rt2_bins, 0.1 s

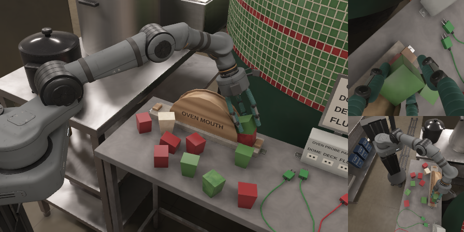R 755 194 106, 37 -30 -88, 68 -56 48, 57. Base. Camera 319 -624 819, 16 77 -62, 98 -17 3

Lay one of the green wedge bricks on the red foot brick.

0 128 128 128 128 128 128 163 128 128 128
